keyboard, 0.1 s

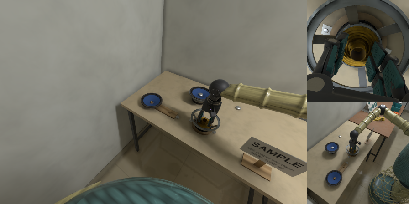R 307 586 469, 0 100 -1, -85 0 53, 45. Base. Camera 652, 0 68 73, 100 0 0

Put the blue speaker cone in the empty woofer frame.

> a11 r14 w6 x3
